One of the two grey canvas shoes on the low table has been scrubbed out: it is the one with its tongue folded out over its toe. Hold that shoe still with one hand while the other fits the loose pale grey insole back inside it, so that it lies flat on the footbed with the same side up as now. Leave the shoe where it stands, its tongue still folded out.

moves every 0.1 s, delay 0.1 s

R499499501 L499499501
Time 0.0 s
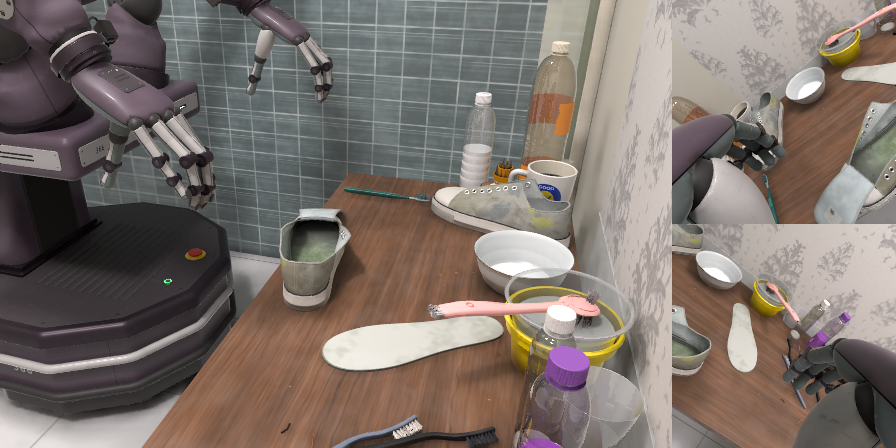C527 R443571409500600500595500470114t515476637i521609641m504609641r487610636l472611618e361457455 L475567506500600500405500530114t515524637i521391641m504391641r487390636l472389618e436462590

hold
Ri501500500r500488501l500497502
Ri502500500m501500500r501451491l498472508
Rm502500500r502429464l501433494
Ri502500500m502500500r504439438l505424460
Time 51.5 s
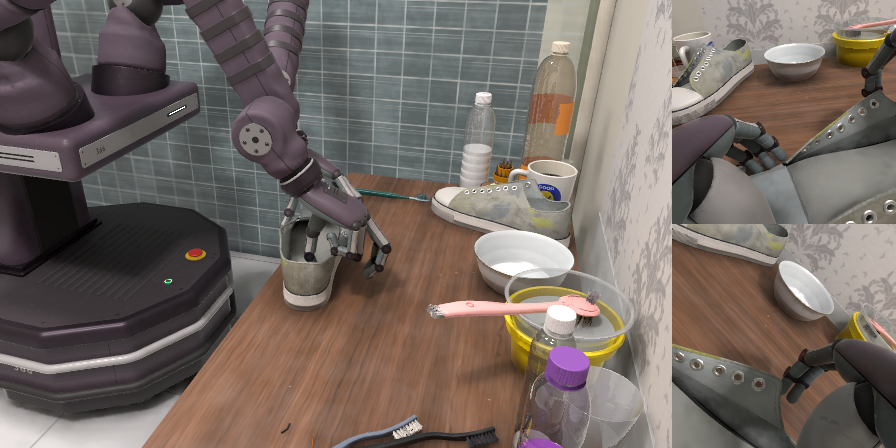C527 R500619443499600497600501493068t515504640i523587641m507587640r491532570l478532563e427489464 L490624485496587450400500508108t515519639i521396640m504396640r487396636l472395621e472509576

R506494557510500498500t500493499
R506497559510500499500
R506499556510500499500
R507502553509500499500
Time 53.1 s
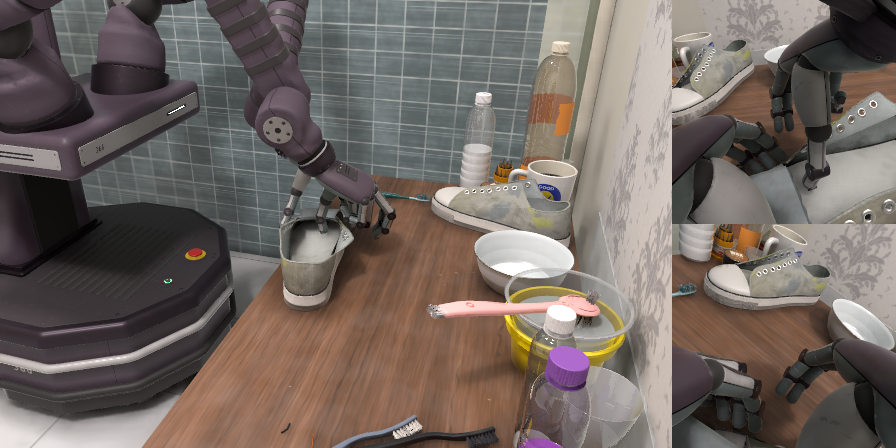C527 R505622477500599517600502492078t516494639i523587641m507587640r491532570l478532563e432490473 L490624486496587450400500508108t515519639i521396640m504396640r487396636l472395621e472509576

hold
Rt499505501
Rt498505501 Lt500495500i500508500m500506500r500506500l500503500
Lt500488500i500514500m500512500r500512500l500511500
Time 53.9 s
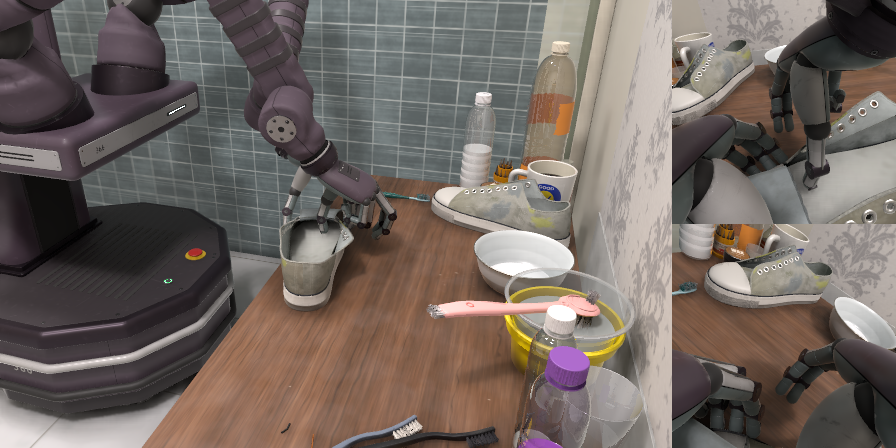C527 R505622478498599517600503493078t515494639i523587641m507587640r491532570l478532563e432490473 L490624486497587450400500507097t515515639i521401640m504404640r487409636l472406621e472509576

Lt500483503i499510501m500503500
R496513501 Lr501501500
R496510500t498508501
R497507500 Lt501485502i500511500
R497505500 Lr500502500
R495504499
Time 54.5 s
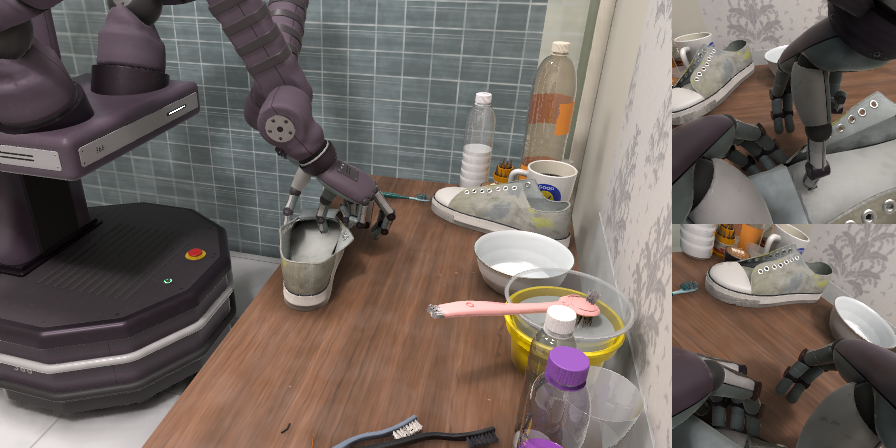C527 R505622478498599517600503493076t515496639i523587641m507587640r491532570l478532563e432490473 L490624486496587450400500507096t515513640i521401641m504403640r488407636l472406621e472509576

R493504499
R490505498
R489505498
R488506498
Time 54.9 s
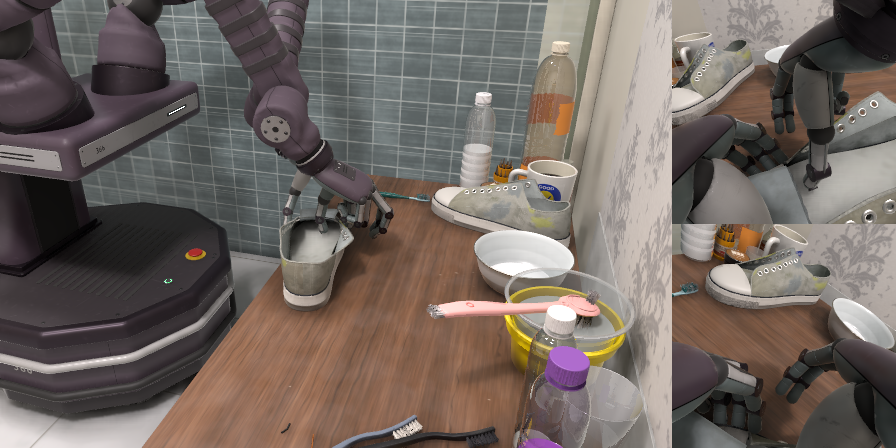C527 R504622478500599517600501492073t515499640i523587641m507587640r491532570l478532563e431489473 L490624486496587450400500507096t515513639i521402640m504403641r487408636l472406621e472509576

R487506498t497501500
R487507498t497498500
R486507498t496494500
Rt496490500
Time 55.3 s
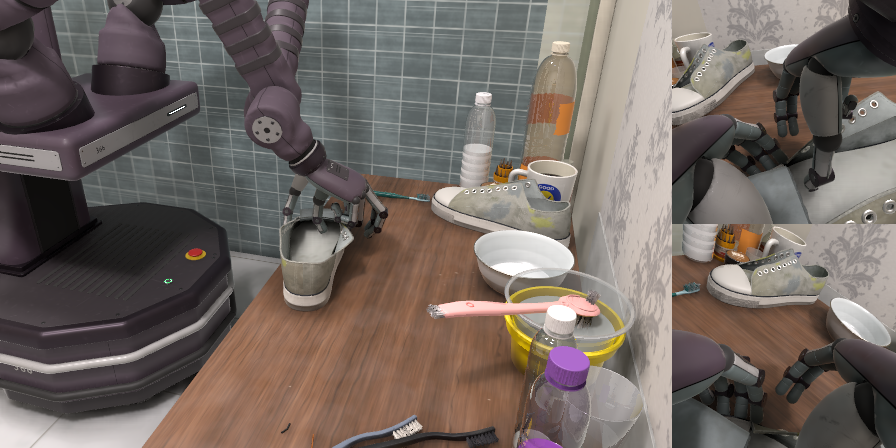C527 R501622477501599517600500492065t517507640i523587641m507587640r491532570l478532563e430488472 L490624486496587450400500507096t515513639i521402640m504403641r487408636l472406621e472509576

Rt495486500
R493507499t495484499
Rt494482499
Rt495484498
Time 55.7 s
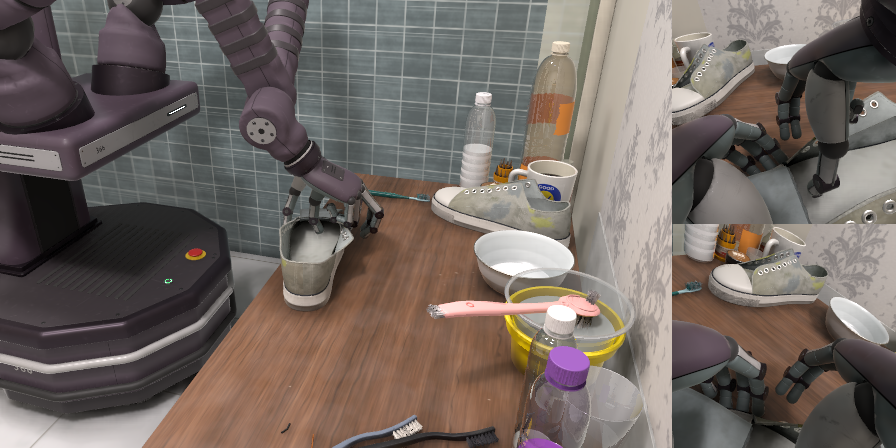C527 R500622477502599517600500492068t516505640i523587641m507587640r491532570l478532563e429488471 L490624486496587450400500507096t515514639i521402640m504403641r487408636l472406621e472509576

hold
Rt500499500
R497504499501500500500t503506501r501500502
R497503499t503507501
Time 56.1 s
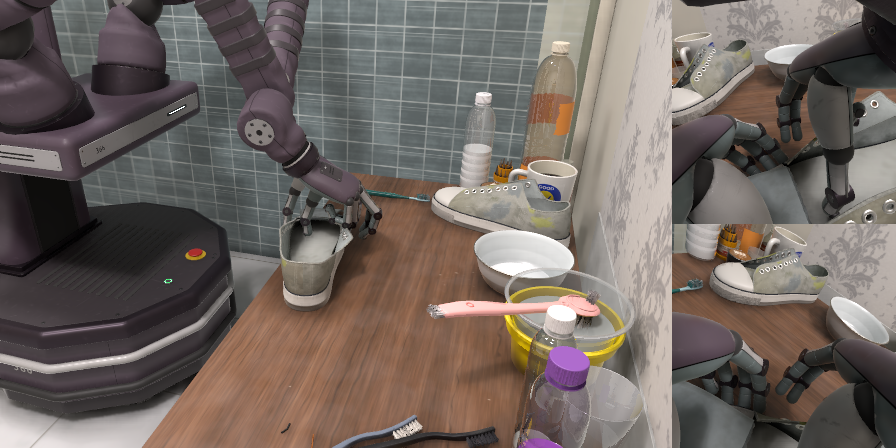C527 R499622477502599516600499493083t512489638i523587641m507587640r491532569l478532563e429488471 L490624486496587450400500507096t515513639i521402640m504403641r487408636l472406621e472509576

R500495497
R506487494t502504500r500499502
R515484490
R524484489t501501500
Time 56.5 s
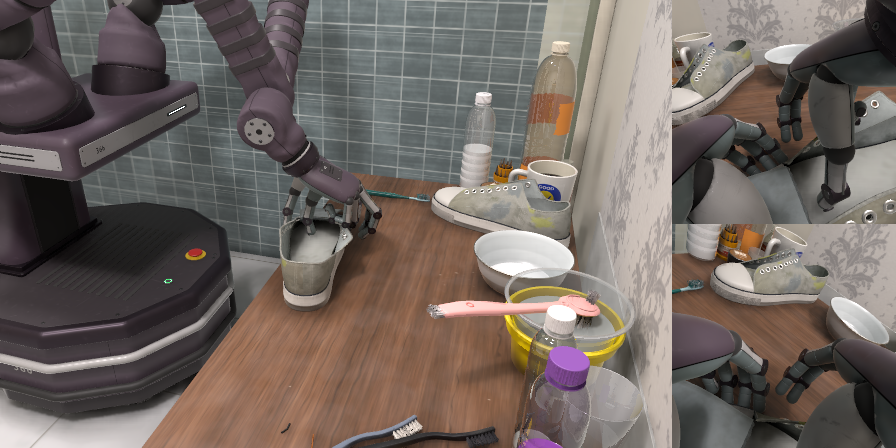C527 R499622477502599516600500493076t515496639i523587641m507587640r492532571l478532563e429487471 L490624486496587450400500507096t515514639i521402640m504403641r487408636l472406621e472509576

R525491490r500500499
R521498493t500499500
R513512496
R507524499
